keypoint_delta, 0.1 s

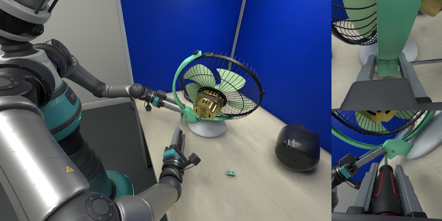R 45 428 440, 22 1 98, 54 83 -13, 30. L 66 416 599, 92 35 -16, -17 0 -98, 38. Camera 507, -2 58 81, 100 3 0

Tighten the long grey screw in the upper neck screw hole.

R500499505520523496483476504 L499500497501500510498500486
